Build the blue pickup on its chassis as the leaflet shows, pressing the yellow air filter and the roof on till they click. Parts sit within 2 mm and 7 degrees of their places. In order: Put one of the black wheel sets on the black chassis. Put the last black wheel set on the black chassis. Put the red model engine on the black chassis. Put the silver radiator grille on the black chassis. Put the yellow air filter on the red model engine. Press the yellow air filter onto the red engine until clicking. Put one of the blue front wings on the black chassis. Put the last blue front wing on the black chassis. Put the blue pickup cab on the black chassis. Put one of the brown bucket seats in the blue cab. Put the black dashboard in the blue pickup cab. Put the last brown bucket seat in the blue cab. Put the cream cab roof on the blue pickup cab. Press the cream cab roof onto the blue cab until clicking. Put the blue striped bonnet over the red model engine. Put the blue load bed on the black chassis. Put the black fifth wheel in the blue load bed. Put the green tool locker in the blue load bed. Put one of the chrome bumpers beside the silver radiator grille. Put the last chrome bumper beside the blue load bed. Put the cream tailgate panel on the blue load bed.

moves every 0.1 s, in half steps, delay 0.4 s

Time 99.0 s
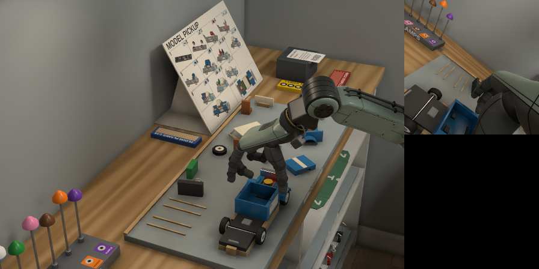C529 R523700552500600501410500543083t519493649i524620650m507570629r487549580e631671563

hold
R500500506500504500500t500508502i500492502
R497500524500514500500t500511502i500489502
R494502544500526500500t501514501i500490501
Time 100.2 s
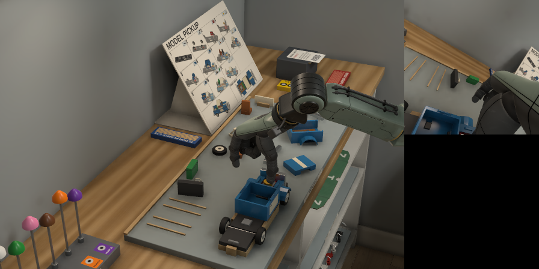C529 R522701567500600500428500570053t519507649i520607650m508552590r487549580e627671563

R494502544502528500500t501507495i502491495
R496502542502526500500t501510497i501490499
R496502544500526500500t500510499i501490500
R496502544500526500500i501494500
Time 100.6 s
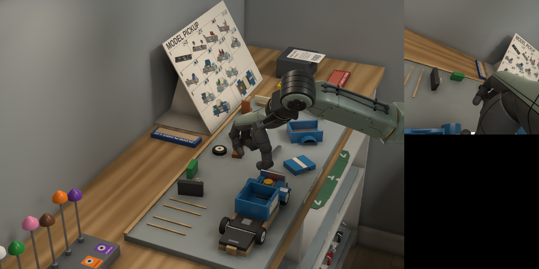C529 R521702577500600500444500583033t521520634i521592636m508552590r487549580e623670564

R496502544502526500500i501495500
R496502544502526500500t500505500
R496504544500526500500t500497499i500497499m500500499
R496504544500528500500t501497500i500499500m501500500
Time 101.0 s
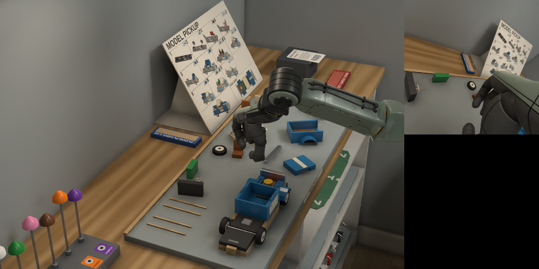C529 R520702587500600500463500593018t522530629i523580631m508552590r487549580e618669565

R496502544500528500500t501500500m501500500
R494502544500526500500t500503500m500500501
R496502544500526498500t500505500
R496502542502526498500t500502499i500498499m499500500
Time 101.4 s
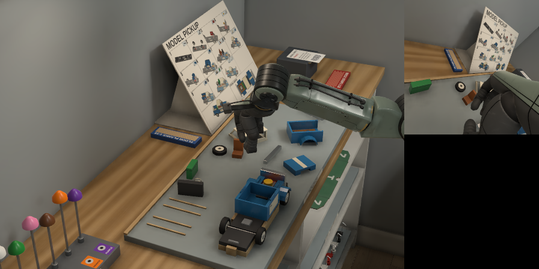C529 R519703597500600500482500598010t522535629i524576631m508552589r487549580e612668566

R496502542502526500500t500502500i500500499
R496502542500526500500
R496502540500524500500i500501500
R497502534500520500500
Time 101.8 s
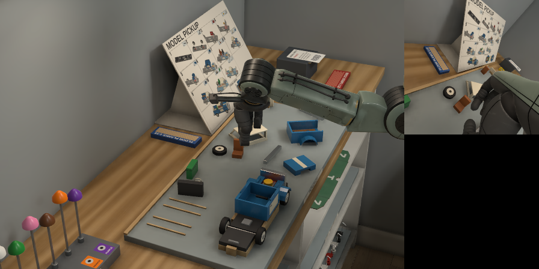C529 R518704608500600500505500600009t522536629i524575631m508552590r487549580e603665569

R497502528500518500500
R499506524502514500500
R499508518502510500500
R500512510500506500500
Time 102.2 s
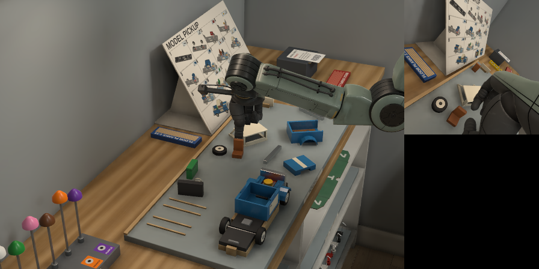C529 R517704615500600500522500597008t522537629i524575630m508552590r487549580e598662572

R500514504
R500514500
hold
hold
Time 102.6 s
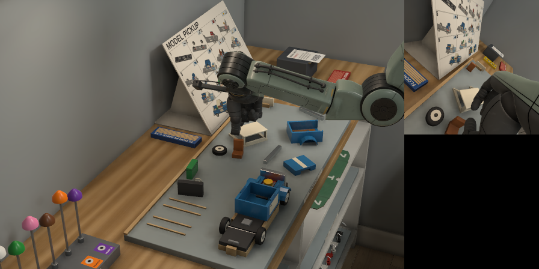C529 R517706621500600500533500594008t523537629i524575630m508552590r487549580e594660574

R500516500
R500534500500502500500
R500538500
R500532500
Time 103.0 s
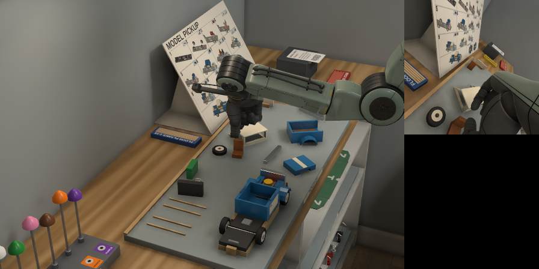C529 R516708621500600500534500594008t523537629i524575630m508552590r487549580e594660575

R500518500
hold
hold
Rt500501500i500499500
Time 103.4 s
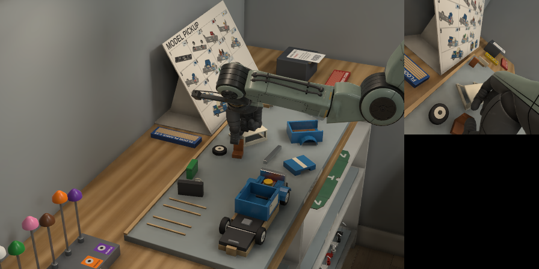C529 R516714621500600500535500594008t523537629i524575630m508552590r487549580e594660575

Rt500504500i500496500
hold
Ri500495500
Rt500503500i501495500
hold
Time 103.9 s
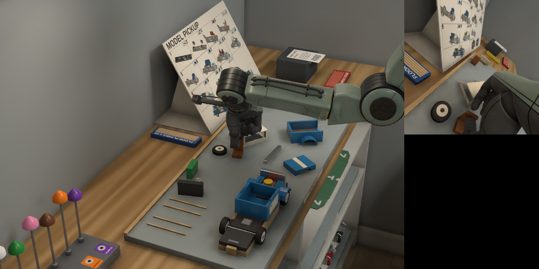C529 R516716621500600500535500594007t523537629i524575630m508552590r487549580e594660575

Rt500503500i501495500
Rt499503500i500495500
Rt500499500i499500500
Rt500501498i500499498m500500499r500500499
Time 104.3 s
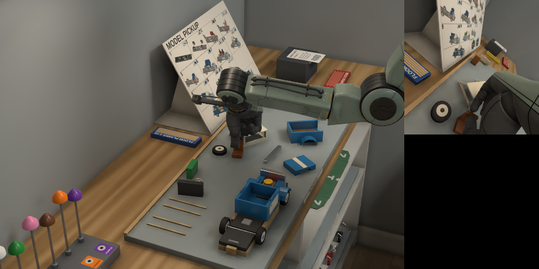C529 R516716621500600500535500594001t523541629i524570631m508552589r487549580e594660575

Rt501504497i501497497m500500496r500500496
Rt501506497i501495497
Rt501505498m500500496r500500496
Ri501495498m500500496r500500497
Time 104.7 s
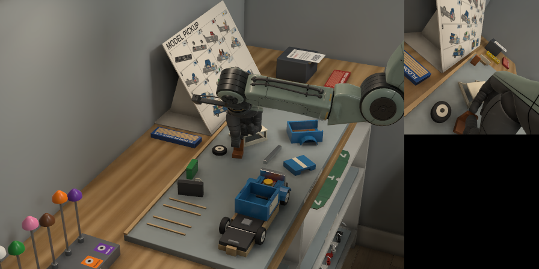C529 R516716621500600500535500594000t522543629i525567631m508552589r487549580e594660575

Rr500500497
Rm500500496r500500497
Rm501500496r500501497
R500496500
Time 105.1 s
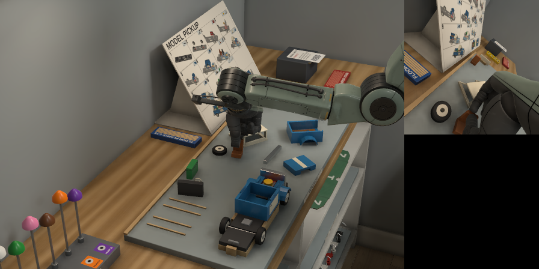C529 R516716621500600500535500594000t523544628i525567630m508552585r487549576e594660575

R500484500t500505499m500500496r500501497
R500466500
R500446500500498500500m500501498r500501497
R500432496500494500500
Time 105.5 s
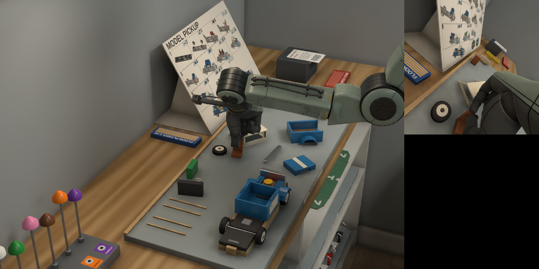C529 R516716621500600500535500594000t523544628i525566630m508552581r487549572e594660575

R503440480500478500500
R504456462502460500500
R506474448502446498500
R506486442502438498500
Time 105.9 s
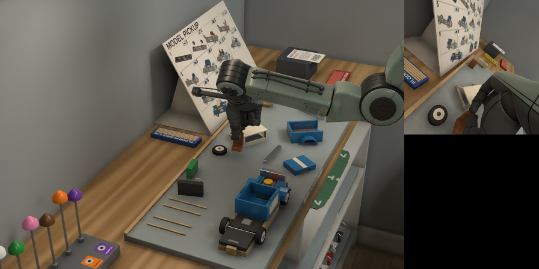C529 R516709621500600500534500594000t522544628i525566630m508553577r487550569e594660575

R505494440502436500500
R505496440502436502500
R507498440502436502500
R507498440500436500500
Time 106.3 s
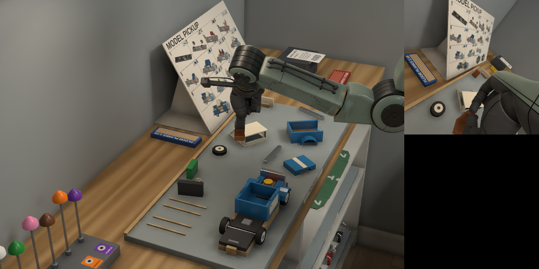C529 R517698614500600501507499600000t522544628i525566630m508553577r487551568e601664571

R504496442500436500500
R504496442500436502500
R505498440500436502500
R507498440500436502500
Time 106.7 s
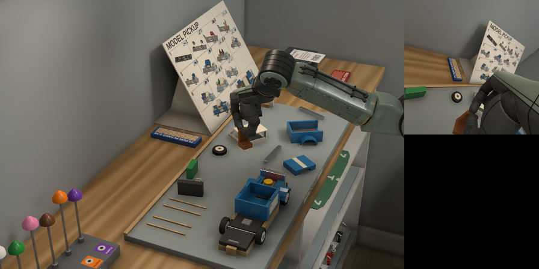C529 R518697601499600503459497591000t522544628i525566630m508553577r487551567e616669567

R506496442500436502500
R504496442498436502500
R504498442498436502500
R504496442498436502500
